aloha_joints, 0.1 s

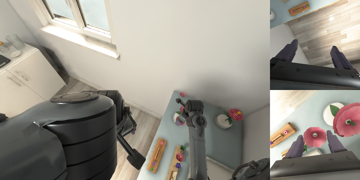R joints -8 -10 41 117 -8 -104 139, 289 -440 989, 0 0 -100, 12 -99 0, 65. L joints 152 3 -117 119 -37 44 -148, 318 -33 1363, 0 0 -100, 0 100 0, 94. Torso joints 714. Base. Camera 220 -38 1755, 47 -30 -83, -53 -85 0
[2.651, 0.048, -2.043, 2.069, -0.651, 0.761, -2.585, 1.00, -0.139, -0.171, 0.713, 2.034, -0.138, -1.816, 2.425, 0.69, 0.714, 0.000, 0.000, 0.000]

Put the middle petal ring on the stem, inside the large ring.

[2.652, 0.048, -2.043, 2.068, -0.651, 0.762, -2.585, 1.00, -0.032, -0.111, 0.786, 2.034, -0.174, -1.941, 2.349, 0.68, 0.714, 0.000, 0.000, 0.000]
